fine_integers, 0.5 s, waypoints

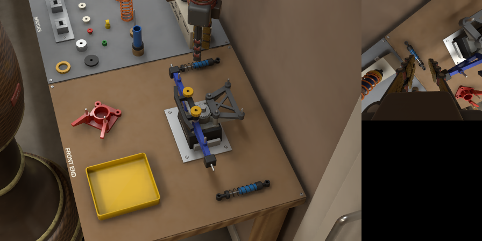R 657 179 107, 1 0 -100, -7 -100 0, 37. Camera 738 -822 1191, -7 57 -82, 99 15 2
65706,17856,10682,-31394,1068,-204,3693

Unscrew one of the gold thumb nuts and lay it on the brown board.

65602,13027,14272,-28534,13264,-133,3696
